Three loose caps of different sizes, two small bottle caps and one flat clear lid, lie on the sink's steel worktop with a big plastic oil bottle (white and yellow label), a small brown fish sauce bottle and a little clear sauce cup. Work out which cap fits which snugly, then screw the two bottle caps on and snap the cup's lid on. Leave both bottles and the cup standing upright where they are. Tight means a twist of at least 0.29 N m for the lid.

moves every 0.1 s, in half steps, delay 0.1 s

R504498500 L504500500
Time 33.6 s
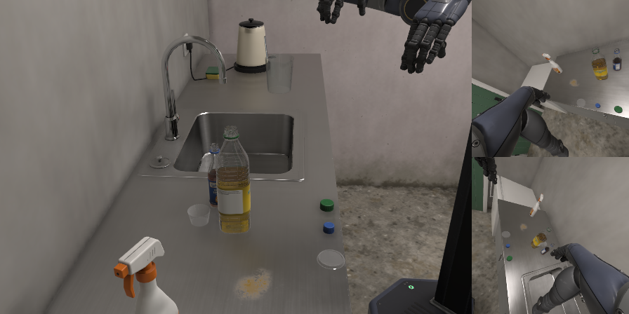C528 R569567562500600500421500438096t515488623i521606624m504606625r487607622l472604602e571559641 L592573483500600500579500562096t515512623i521394624m504394625r487393622l472396602e664545445

R504504500 L504504501
R504516501e498518499 L504514501e500518500
R502530501e500534500 L503530499e500534500
R502542501e498544499 L503544499e500546500
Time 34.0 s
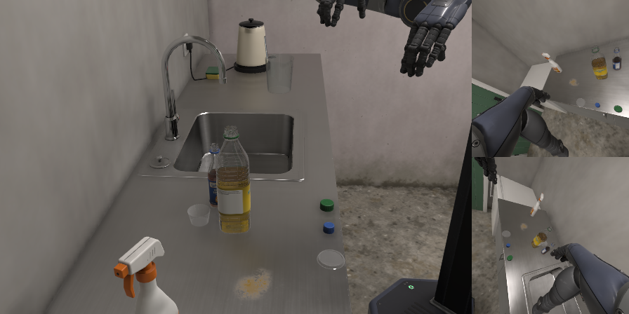C528 R569571562500600500421500438096t515488623i521606624m504606625r487607622l472604602e571563641 L592577483500600500579500562096t515512623i521394624m504394625r487393622l472396602e664549445

R503552499e500550500 L502552501e499550497
R504550500e500550500 L502550501e499548497
R504544501e500544500 L504544500e501544498
R504538501e498540499 L504538500e500540500
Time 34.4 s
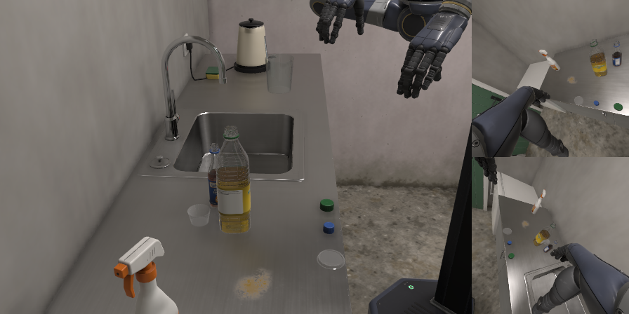C528 R569581562500600500421500438096t515488623i521606624m504606625r487607622l472604602e571571641 L592586483500600500579500562096t515512623i521394624m504394625r487393622l472396602e664557444

R504536500e499538497 L504536500e500538500
R504534500e499536497 L504536501e500538500
R504534501e499536497 L504536501e500540500
R502528501e499532497 L503528499e499536502
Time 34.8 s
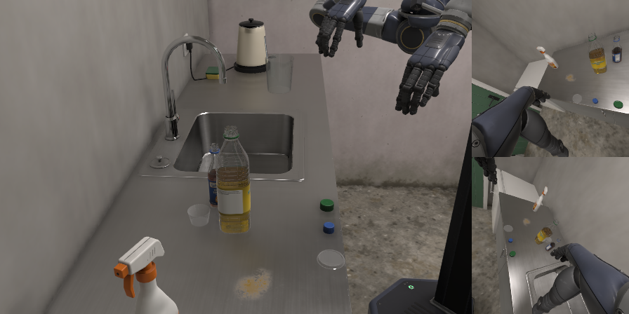C528 R569589562500600500421500438096t515488623i521606624m504606625r487607622l472604602e571580641 L592595483500600500579500562096t515512623i521394624m504394625r487393622l472396602e664566444

R503514499e499518497 L503512499e499520502
hold
hold
hold
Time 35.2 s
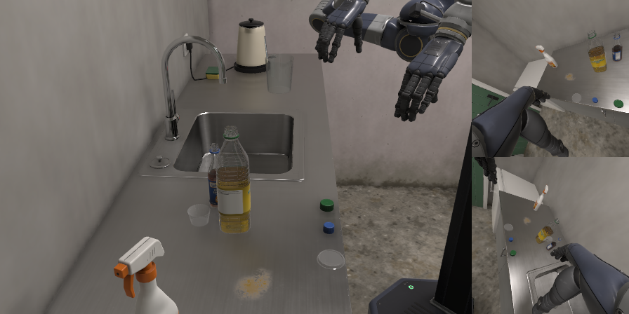C528 R569592562500600500421500438096t515488623i521606624m504606625r487607622l472604602e571584641 L592597483500600500578500562096t515512623i521394624m504394625r487393622l472396602e664570445

hold
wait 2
Li501500500r500516501l500505502
Li502500500m501500500r500544493l502529507
Li502500500m502500500r502562465l506558491
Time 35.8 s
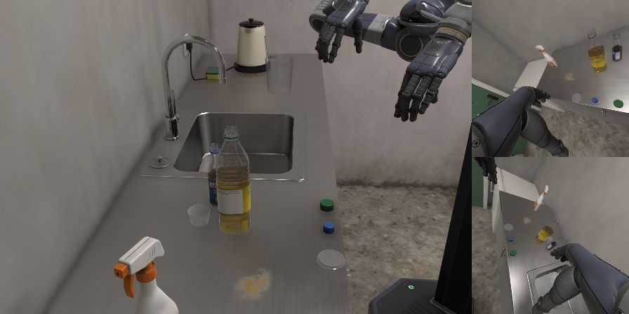C528 R569592562500600500421500438096t515488623i521606624m504606625r487607622l472604602e571584641 L592598483500600500579500562096t515512623i522395624m504394625r487403623l472399604e664570445

Lr503548448l507559463
Lr502520457l505533455
Lr501504481l501507467
Lr500500496l500500489
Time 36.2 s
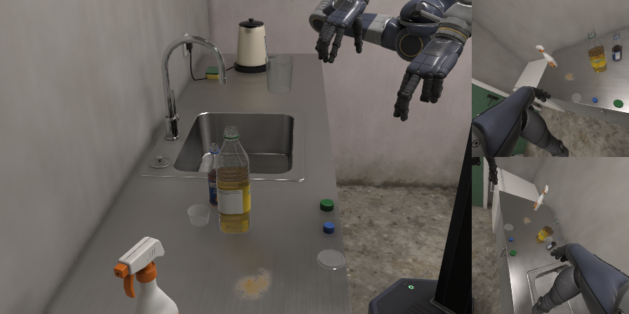C528 R569592562500600500421500438096t515488623i521606624m504606625r487607622l472604602e571584641 L592598483500600500578500562096t515512623i523394624m506394625r490459571l479461565e664570445

R502500501t500502501i500498501m500498500r500498500l500498501 L502500501t500498501i501504501m500502500r500500495l500500495
R484506496491506501500t500510501i500490501m500489500r500489500l500492504e510512512 L492516503t500489501i501514501m500511500
R461514491481514499500t500511501i500489501m500488500r500488500l500492504e516530521 L479538505500498500500t500489501i500514501m500512500
R435526486470522499500t500513500i500488500m500488500r500489500 L463560507500496500500t500486501i500511500m500512500
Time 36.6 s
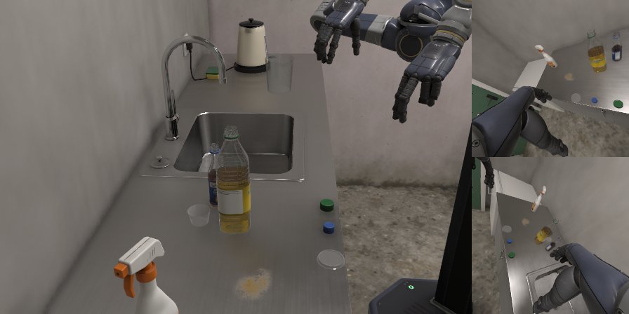C528 R565594561500600493418497442085t515496624i521596626m504597625r488597622l472598606e573587643 L589602483500600500578500562083t515503624i524407626m506403625r490459566l478461560e662572445

R414534480461528500500t500504501i500499500m500499500l501496502 L449578510500496500500t500488500i500511500m500512500
R403542478457532501500t500517501i500492501m500495500r500495500l501495502 L442590512499496502500t500488500i500511500m500512500e456540513
R402546477455532500500t500502500i500499500m500499500r500497500 L440594511499494502500t500488500i500511500m500512500e455540517
R408552478455534500500t501516499i500492500m500495500 L440594511t500490500i500505500m500510500e453544521
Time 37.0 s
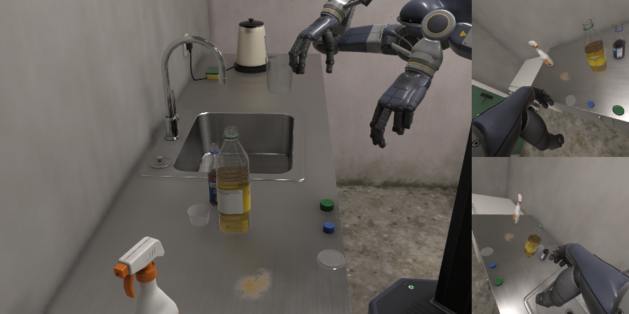C528 R547601556497595468409484462068t515508625i521590626m504592625r488591622l473593608e575602645 L578618486500600500576500565059t515491624i524418626m506416625r490459566l478461560e655578447

R414560478454536502500t502526495i500486499m500492499 L440594511499496502500t500497500i500504500m500505500e451544526
R420570480454536502500t500495500i500501500m500498500 L443594510499494502500t500498500m500504500
R424580481452534501500t499485500 L440592511501494503500m500501500
R430588482452534501500e569628447 L440594511501496503500t500491499i500505499m500505499r500500499l501499498
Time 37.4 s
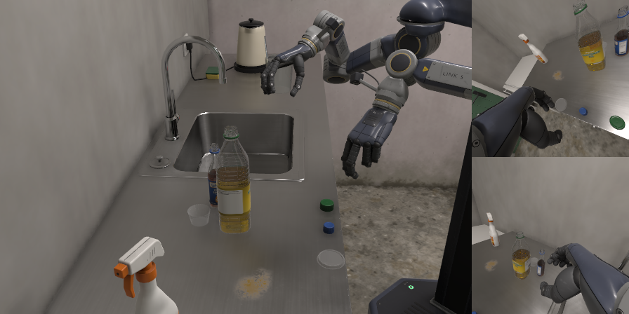C528 R527615551486579440403477493052t516518625i521584626m504587625r488590622l473591608e582627641 L565639488501600500574499568046t515485625i524423626m506423625r490459566l478461560e645588453

R434592481455534500500e576618435 L443596510499496502500t500499500i500502500m500501500r500501500l501500500e458546542
R437594480455536500500e583610418 L457594507499494502500t500499500i500499500e466544538
R438598478453536499500e583594406 L473590504t500502500i500498500r500500501l500500501e478548530
R440598479453534499500e574574402 L489576502499496502500t500501500e488542519
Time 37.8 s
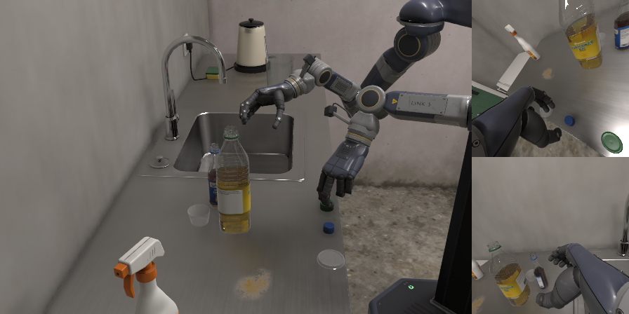C528 R508637545465551421406482529070t515504624i521590626m504589625r488590622l473591608e602657622 L552662491501600500571499570042t515481624i524424625m506425625r490460566l479461560e635601463

R440598479455534500500e556554404 L498556499e495530513
R442588471461530500500e528532416 L503530499
R447574460470524499500e499514429 L503510499
R459550456483514500500
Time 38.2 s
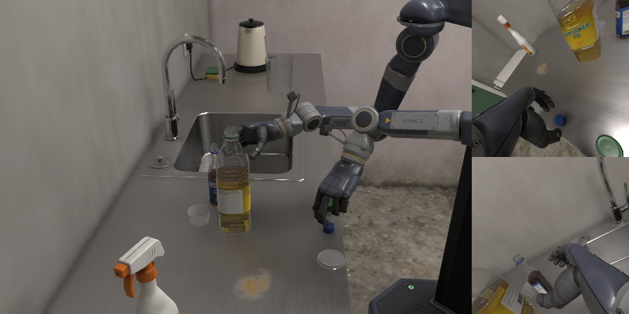C528 R496653540450530419414492550070t515504624i521590626m504589625r488590622l473591608e609665608 L552671491500600500570500571042t515482624i524424625m506425625r490460566l479461560e634605464

R471526459
R483508476
R497498490
hold
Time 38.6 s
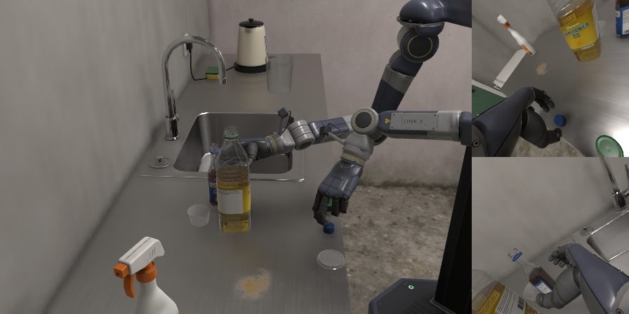C528 R490659533447526419416495554070t515504624i521590626m504589625r488590622l473591608e604664600 L552671491500600500570500571042t515482624i524424625m506425625r490460566l479461560e634605465

R504496501
hold
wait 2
R504496500 L504498500
hold
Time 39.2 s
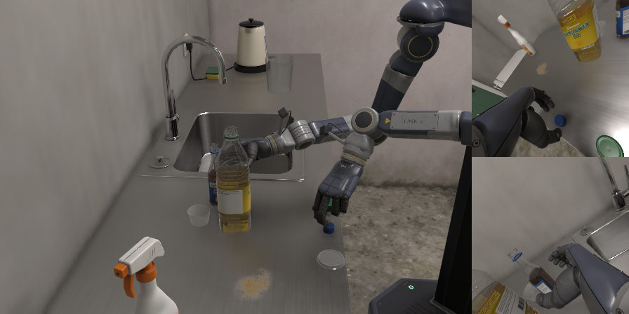C528 R490658533447526420416495554070t515504624i521590626m504589625r488590622l473591608e604665600 L552671491500600500570500571042t515482624i524424625m506425625r490460566l479461560e634605464

hold
hold
R489504479 L503514499
R476510457t500505500i500498500m500496500r500496500l500494501 L502532501t500496500i500504500m501504500
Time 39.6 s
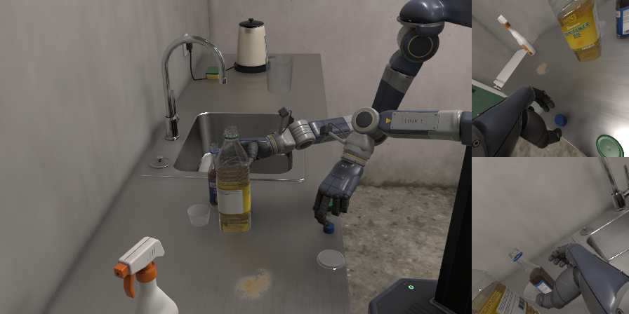C528 R490658533446526420416495554070t515504624i521590626m504589625r488590622l473591608e604665600 L552671491500600500570500571042t515482624i524424625m506425625r490460566l479461560e635605464

R472512451t500513500i500490500m500488500r500488500l500485501 L502538501t500488500i500511500m501512500
R475510458t500513500m500488500r500488500 L502532501t500488500i500511500m500512500
R488504476t500512500i500490500m500488500r500488500l500489500 L503516499t500496499i500501500m500502499
Rt500510500i500488500m500498500r500488500l500489500 Lt501484495i499507498m499507497r500500498l500500498
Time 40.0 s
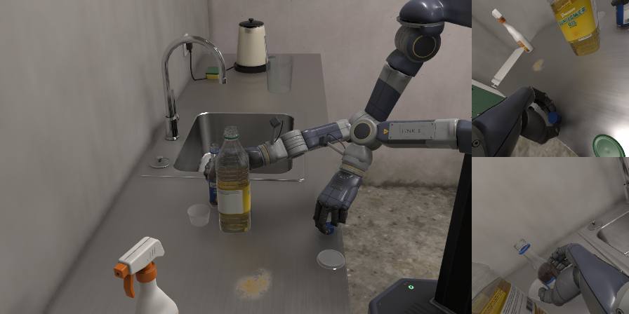C528 R483661523447526419416495554049t515516624i521581626m504578625r488579622l473577609e597662594 L552678490500600500570500571022t515472625i524434625m506435626r490460566l479461560e635609466

Rt500509500i500487500m500502500r500488500l500491500 L506500502t503472490i498513496m499512495r500500497
R504498501498500499500t500498500i500496500m500499500r500499500l500499500 Lt504464484i497520493m499518492l501500497
R503500499t501516497i500494498m500494499r500497499 Lm499518491r500500497
Rt503533490i499487496m500489497r500497499 Lt504465484i498520493m500518492r500500497l501499497
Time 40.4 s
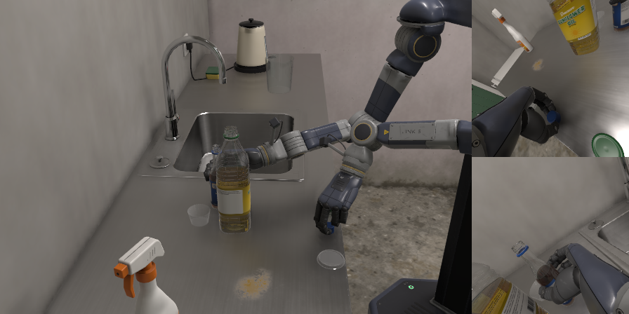C528 R483661523447526419416495554042t515518625i521574626m504575625r487572622l473571609e597662593 L552678491500600500570500571018t516468623i523434625m505436624r490460563l479461557e635610466

Rt504543483i499480493m500488496r500494498 Lt503467485i498519493r500500497
Rt504540484i499479494 Lt503469486i498518494m501516493r500500497l500500498
Rt503540484i500476493m501486496l500497500 Lt503472488i497515495m499514494r500500497l500500498
Ri500475493 Lt502475490i498513496m499512495l500500498
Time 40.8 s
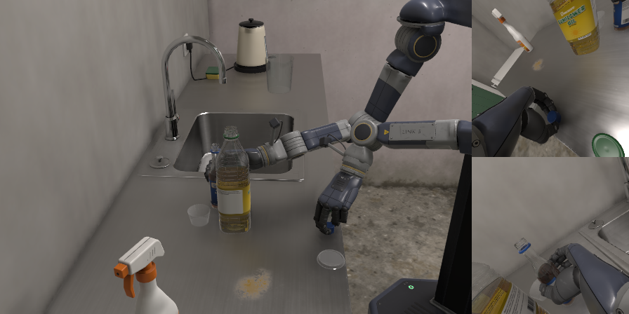C528 R483661523447526419416495554037t516522624i521575625m504574625r487572622l473571609e597662593 L552678491500600500570500571018t515469624i524435625m507436624r490460560l479460554e635610466

Rr501494499 Lt502478492i498512497r500499497l500499498
Rt502540484 Lt502479493i498511497m500511496l500499498
R504494501 Lt501481493m500510496
R507474503 Lt501482494i498510497r500499499l500499499
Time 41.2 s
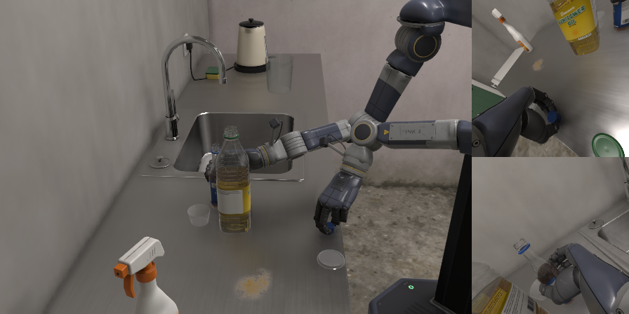C528 R483661523447526419416495554037t516521624i522574625m504574625r487573622l473569609e597662593 L552678491500600500570500571019t515469624i524435625m506436625r490459557l478459551e635610466

R518456503499502502500 Lm499509497
R550462509499506502500e527512508 Lt501481494m499510497r499498499
R583482517500512500500e564524507 Lt502479493i498511497m499510496
R602492520500514500500
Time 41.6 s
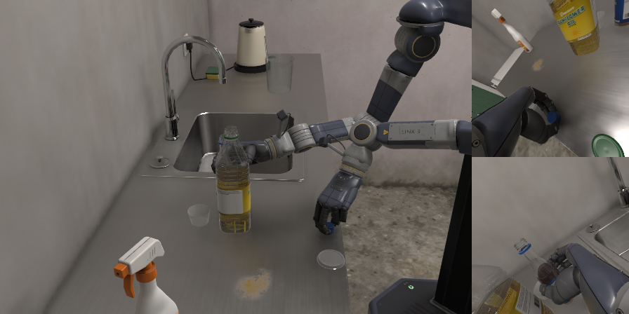C528 R490656524444526421418495557037t516521624i522574625m504574625r487573622l473569609e600663595 L552678491500600500570500571019t515470624i524435625m506436625r490458556l478458551e635610466

R605494521499514502500 L504496500
R605498521499514502500 L503476499
R605498521500514500500 L503450503e495472496
R607498522500514500500 L503432525502496501500e488460504
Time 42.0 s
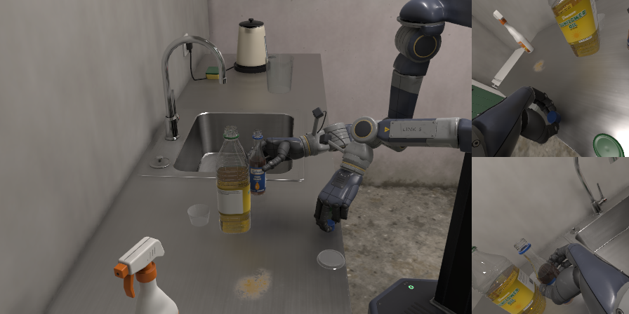C528 R512655529436526428425495566037t516521624i522574625m504574625r487573622l473569609e621668595 L552675491500600500570500571019t515469624i524435625m505436625r490457556l478458551e635609465

R607498522499514502500 L505420549502492501500
R607498522499514502500 L507416567500492500500
R605498521499514502500 L506418575500492500500
R602498520499514502500 L506420579500490500500
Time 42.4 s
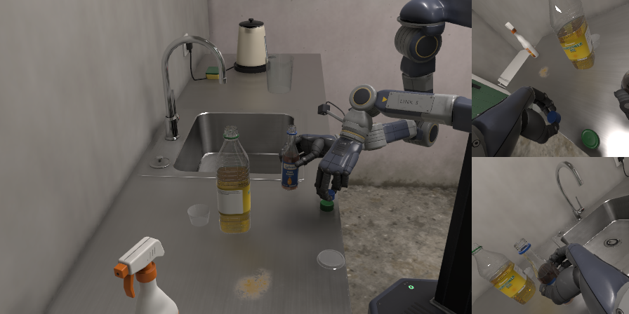C528 R535655534428526436432495574037t516521624i522574625m504574625r487573622l473569609e642667598 L553658502500600500567500574019t515469624i524435625m505436625r490457556l478458551e631601468

R594500517500514500500e571474523 L504420579500490500500e465458557
R576508514500510500500e555476519 L506422579500490500500e467456562
R554518510501506503500 L506420579500490500500e473460565
R528530504 L506420579500490500500e474462574
